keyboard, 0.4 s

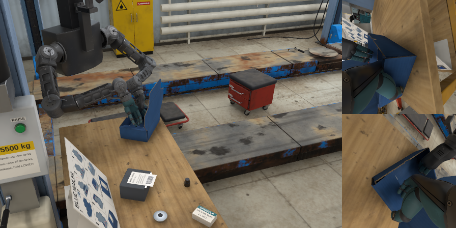R -191 963 1537, 36 66 -66, 19 64 74, 49, tips 15 16 124, 21 82 125, 4 78 126, -13 78 122. L -115 1034 1737, 73 68 -2, 27 -25 93, 4, tips 18 -43 122, 21 -63 125, 5 -61 124, -13 -57 122. Base. Camera 1879, 0 51 86, 100 -1 0

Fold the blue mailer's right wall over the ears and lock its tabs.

R> a3 r2 s6 i2 z12 thumb 0 -5 0 index 0 5 0 middle 0 5 0 ring 0 5 0 L> x4 ring 0 0 -1
